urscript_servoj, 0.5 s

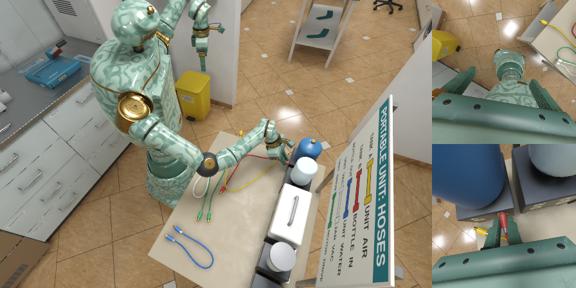R joints 65 26 -63 74 58 -94 -85, 658 -238 59, 50 -23 -83, -42 -91 0, 15. L joints 145 40 -103 131 161 -100 114, 291 138 336, 0 0 -100, 0 -100 0, 110. Torso joints 346. Base. Camera 380 -740 898, -4 58 -81, 100 1 -4
servoj([1.1334, 0.4578, -1.0932, 1.2895, 1.0041, -1.6419, -1.4780]) # right
rq_move(221) # right
servoj([2.5236, 0.7039, -1.7900, 2.2840, 2.8087, -1.7380, 1.9966]) # left
rq_move(0) # left
set_torso([0.346])
set_base([0.000, 0.000, 0.0000])

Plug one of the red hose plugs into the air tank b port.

servoj([1.1288, 0.4636, -1.0949, 1.2999, 0.9930, -1.6340, -1.4733]) # right
rq_move(186) # right
